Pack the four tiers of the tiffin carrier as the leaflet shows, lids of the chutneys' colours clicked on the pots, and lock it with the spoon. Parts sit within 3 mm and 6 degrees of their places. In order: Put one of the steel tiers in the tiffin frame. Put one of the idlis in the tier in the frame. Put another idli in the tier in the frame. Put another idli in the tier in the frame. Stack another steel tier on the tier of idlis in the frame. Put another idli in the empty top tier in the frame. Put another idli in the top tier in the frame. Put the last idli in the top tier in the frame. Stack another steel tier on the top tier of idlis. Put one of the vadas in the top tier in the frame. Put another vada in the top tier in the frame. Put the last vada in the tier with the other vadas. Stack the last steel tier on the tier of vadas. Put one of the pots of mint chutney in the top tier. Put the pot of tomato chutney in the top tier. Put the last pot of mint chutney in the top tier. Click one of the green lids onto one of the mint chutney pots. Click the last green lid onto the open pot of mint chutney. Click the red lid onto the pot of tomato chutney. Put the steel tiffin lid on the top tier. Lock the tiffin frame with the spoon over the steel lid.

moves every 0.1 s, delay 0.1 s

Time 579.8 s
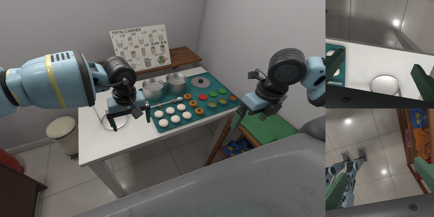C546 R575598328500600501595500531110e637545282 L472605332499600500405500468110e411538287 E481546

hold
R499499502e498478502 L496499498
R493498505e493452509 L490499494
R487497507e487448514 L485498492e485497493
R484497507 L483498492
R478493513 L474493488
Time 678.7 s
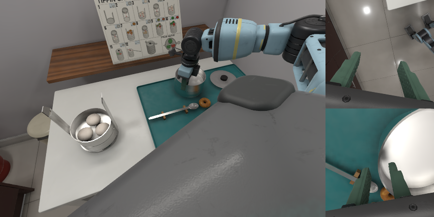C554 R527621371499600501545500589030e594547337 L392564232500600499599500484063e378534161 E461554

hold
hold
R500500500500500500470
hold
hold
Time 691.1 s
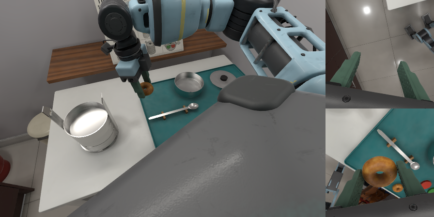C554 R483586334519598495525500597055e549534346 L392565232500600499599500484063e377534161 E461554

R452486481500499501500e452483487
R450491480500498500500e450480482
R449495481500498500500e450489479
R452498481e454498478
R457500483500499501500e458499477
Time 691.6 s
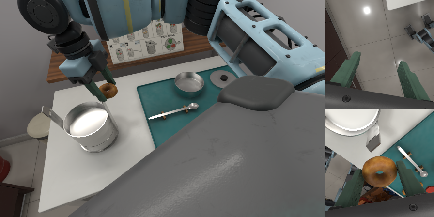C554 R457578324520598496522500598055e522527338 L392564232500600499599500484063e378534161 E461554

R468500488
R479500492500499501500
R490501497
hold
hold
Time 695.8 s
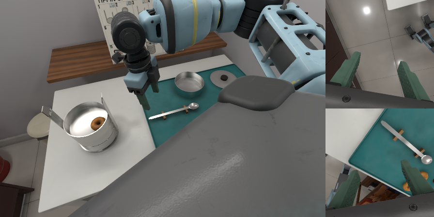C554 R494593328517598493536500593069e557533346 L392564232500600499599500484063e378534161 E461554

R551520511500505499500
R552520511500505500500
R552520511500505500500
R551519511500505499500
R551519510500505499500
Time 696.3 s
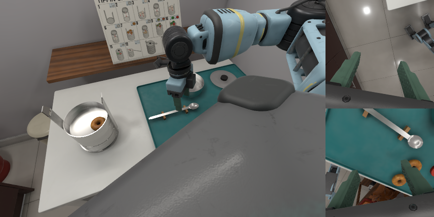C554 R522604334517598492545500589069e586540341 L392564232500600499599500484063e377534160 E461554

R551519510500505500500
R551520511500505500500
R550520511500505500500
R545523510500505500500
R538525508500504500500
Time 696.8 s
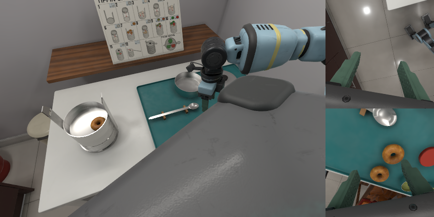C554 R549614340516598490553500585069e611543326 L392564232500600499599500484063e378534160 E461554

R524523505500503499500
R511518503
R503510502
hold
hold
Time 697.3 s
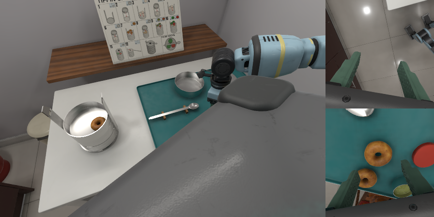C554 R558624342516598489556500583069e616543320 L392564232500600499599500484063e378534160 E461554

R500510499
R500520500
R500526500
R500525500500501501500
R500521500
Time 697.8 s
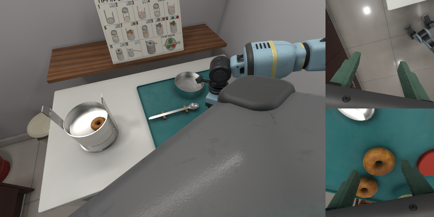C554 R558632342517598489556500583069e614545322 L392564232500600499599500484063e378534160 E461554

R500515500
hold
R500502500
R500500500
R500500500500500500483
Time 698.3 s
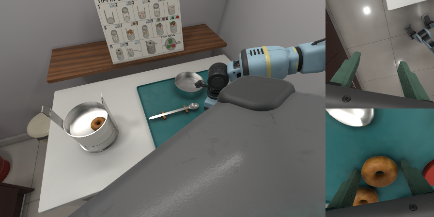C554 R558638342516598489557500582069e613546324 L392564232500600499599500484063e378534161 E461554

hold
hold
hold
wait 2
R499486500500504500500
R495471499500509500500
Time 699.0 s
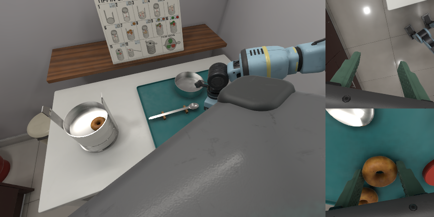C554 R558638342516598489557500582054e613546324 L392564232500600499599500484063e378534161 E461554

R483462495500514500500
R470462492500516500500
R459466490500517499500e481495518
R453470489500518499500e473493523
R452472489500518500500
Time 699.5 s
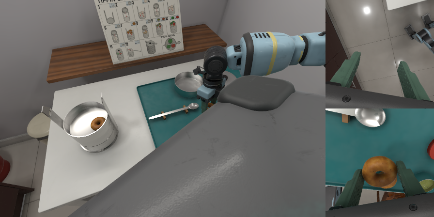C554 R546620339513598486575500566054e610544326 L392564232500600499599500484063e377534161 E461554

R452473488499518500500
R451473488499518500500
R451473489500518500500
R452473489500517500500
R452473489500517500500e462488515
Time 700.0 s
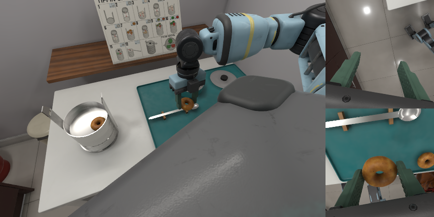C554 R520605333507598482593500537054e592540338 L392564232500600499599500484063e378534161 E461554

R451473489500518501500e460486513
R451473489500518501500e459485510
R452474489500518500500
R451472489500518500500
R451476488499518500500
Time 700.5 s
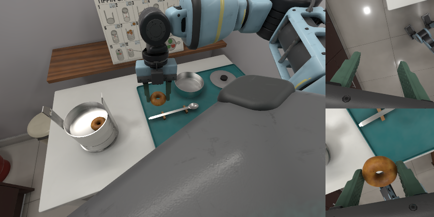C554 R494590327501598481600500505054e570534345 L392564232500600500599500484063e377534161 E461554

R450476489500517501500
R448481489500517501500e454486497
R447487488500518500500e452487494
R446493488501518500500e451490491
R444496488501517501500
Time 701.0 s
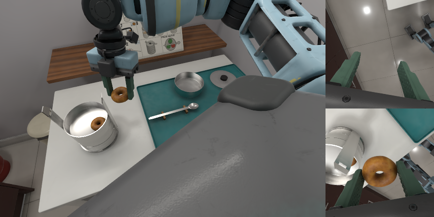C554 R466579321495598480596500472054e545527344 L392564232500600499599500484063e377534161 E461554

R444499488500517501500
R445500488500518501500
R448501489500517501500
R453500490501515501500e461497479
R464500493501511501500e470497482
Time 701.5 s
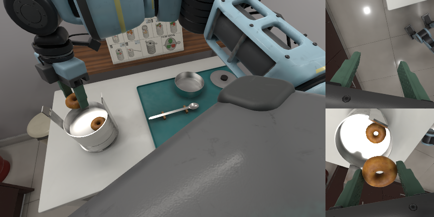C554 R437578315489598483582500443054e519525336 L392564232500600499599500484063e378534161 E461554

R477500496501507501500e481500488
R489501499500504501500e492501495
hold
hold
hold
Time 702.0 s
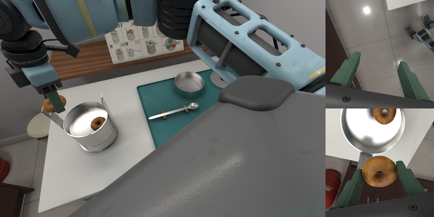C554 R426578312486598485574500433054e510524330 L392564232500600499599500484063e378534161 E461554

R500514500
R500530500
R501544500
R501550501e498523502
R501553500
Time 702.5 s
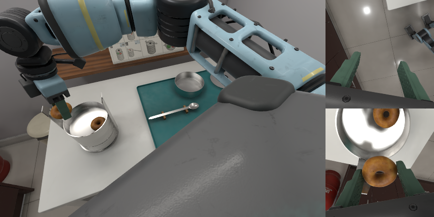C554 R426588312486598485574501433054e510530331 L392564232500600499599500484063e378534161 E461554

R500549500
R500539500
R500526500501500500500
R500516500
R500511500
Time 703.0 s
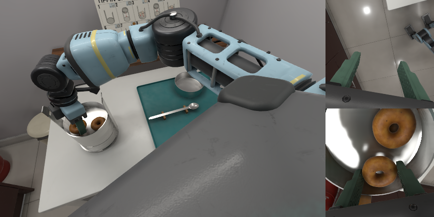C554 R426611313486598485574500433054e508542331 L392564232500600499599500484063e378534160 E461554

R500506500
R500502500500500500509
hold
R500500500
hold
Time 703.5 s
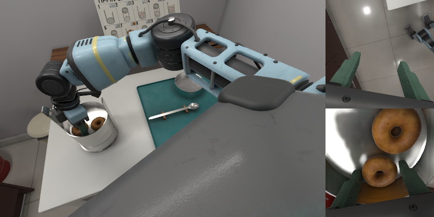C554 R426615313486598486574501433063e508544331 L392564232500600499599500484063e378534161 E461554

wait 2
R500486500
R500471500e502481502
R500457500e503473502
R501450500e503472501
R501445500e503471500
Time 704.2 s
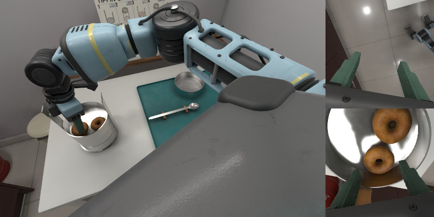C554 R426604312486598486574501433063e509538331 L392564232500600499599500484063e378534161 E461554

R504447500500500499506
R517455501501499499500
R532464503501499499500
R545480505501498499500
R552493505501497498500e545490519
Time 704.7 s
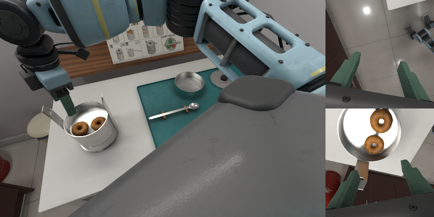C554 R433578313487598487575501434069e516524334 L392564232500600499599500484063e378534161 E461554

R555501506501497498500e547492517
R555503506501497498500e548497515
R555507508502497498500
R554512509502497498500
R553516511501498498500
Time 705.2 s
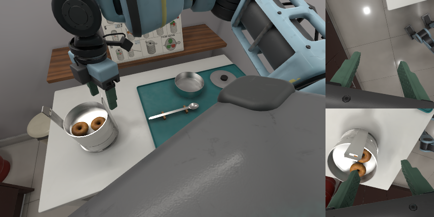C554 R462578316489599490578502438069e542521343 L392564232500600500599500484063e378534161 E461554

R551519513501498498500
R550521513502497498500e547509501
R550521513502497498500
R549520514501497499500
R549521514501497498500
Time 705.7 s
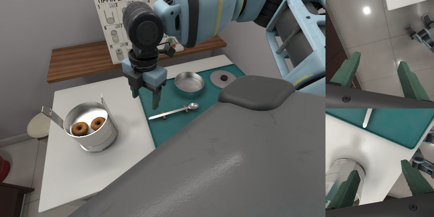C554 R489588322492599493581502442069e568527344 L392564232500600500599500484063e378534161 E461554

R550521513502497498500
R549521513502497498500
R550521512502497499500
R550521511502498499500
R550520510502498498500
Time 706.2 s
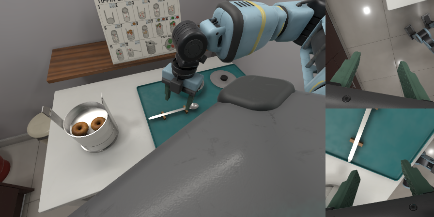C554 R516599329495600495584502446069e595536336 L392564232500600499599500484063e378534160 E461554

R550520508502497498500
R551520504502497498500
R551520500502497499500
R550519493502497499500e538510454
R548519486501498498500e535509451
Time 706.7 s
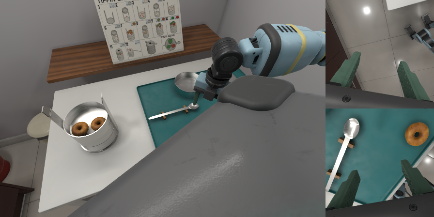C554 R543610332497600499587502451069e619542317 L392564232500600499599500484063e378534160 E461554

R541520482501498498500e528507456
R534522483502498499500e520504462
R522522489501498499500
R509518495501499499500
R503511499
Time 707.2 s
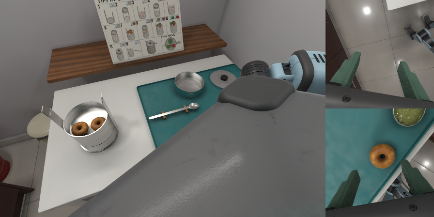C554 R563621325499600501589501454069e632545296 L392564232500600500599500484063e377534161 E461554

hold
hold
hold
hold
R499509500
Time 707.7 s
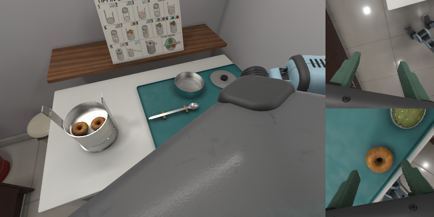C554 R564624324500600502589501455069e632545297 L392564232500600499599500484063e378534161 E461554

R499519500
R500526500
R500526500
R500521500e493497515
R500514500e495496511
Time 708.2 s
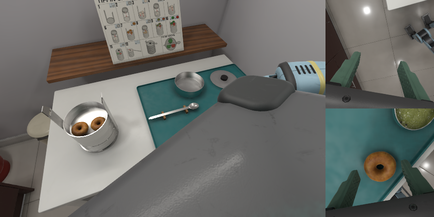C554 R564634324500600502589500455069e630544302 L392564232500600499599500484063e378534160 E461554

R500507499e498498506
Re500500502
R500500500
R500500500500500500483
hold
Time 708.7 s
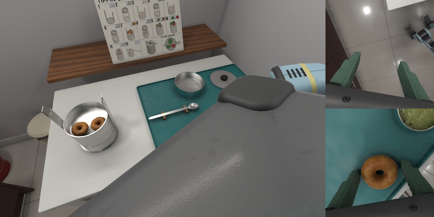C554 R564638324500600502589501455069e628544305 L392564232500600499599500484063e378534161 E461554

hold
hold
hold
hold
R499487501500498501500
R496473502499496501500
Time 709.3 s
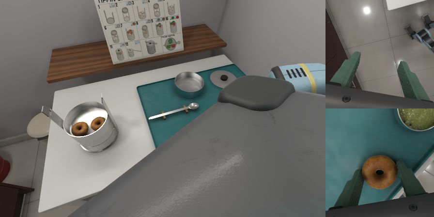C554 R564638324500600502589501455055e628544305 L392564232500600499599500484063e378534161 E461554

R486466507499494500500
R474465514499493500500
R464470518499492500500
R458475518499492500500
R455476512499493499500
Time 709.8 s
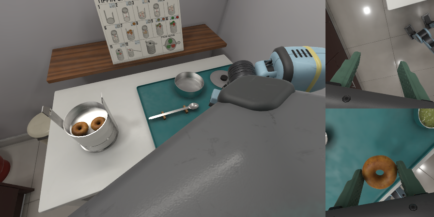C554 R556623329499600501593501463055e625543310 L392564232500600499599500484063e377534161 E461554

R454475506500493500500
R454475502500493500500
R454474500499492500500
R453474497499492500500e457488531
R453474496499492500500e454485528
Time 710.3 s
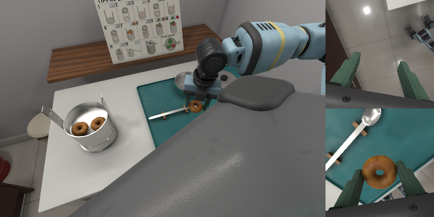C554 R529608333500600499598500478055e606541330 L392564232500600499599500484063e377534161 E461554

R454474495500492500500
R454474494499493500500
R454474494499493501500
R454475494499492501500
R454474494500492500500
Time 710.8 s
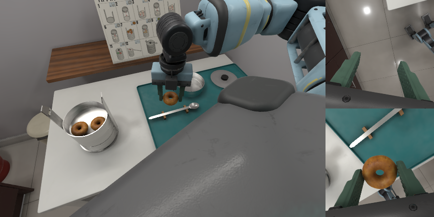C554 R505593330500600498600500492055e581532342 L392563231500600499599500484063e378534161 E461554

R454475494500493500500e452483505
R453477495499493501500
R451480496499492501500
R450487497499492500500
R448490498500492500500
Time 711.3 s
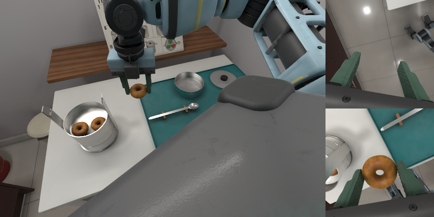C554 R479581327500600496600500507055e554526345 L392564232500600499599500484063e377534161 E461554

R448495500500493500500e450495490
R447498501499493501500
R447499502499492501500
R448501502500492501500
R450501502500493501500
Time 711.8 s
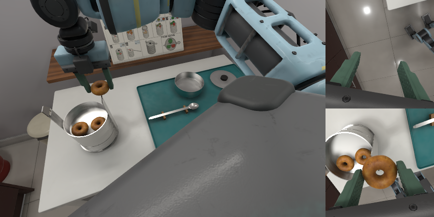C554 R451578327501600494598500521055e526525339 L392564232500600499599500484063e377534161 E461554

R455500501500494501500
R467500501500496501500
R479501502501497501500
R491501502
R498500501
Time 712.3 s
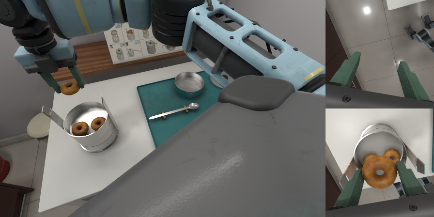C554 R430578328501600494595501531055e507528329 L392564232500600499599500484063e378534161 E461554

R500500501500500500500
hold
R500500500
hold
hold
